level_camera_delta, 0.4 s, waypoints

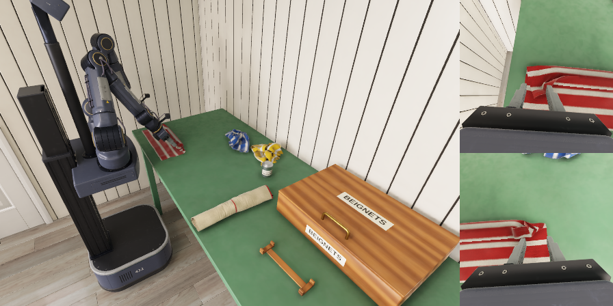R -330 717 1213, 46 84 29, 53 0 -85, 43. L -513 717 1509, 46 84 29, 53 0 -85, 40. Base. Camera 794, 0 55 84, 100 1 0

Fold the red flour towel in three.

R472465485476501539503 L474465480476500539508 B500500500
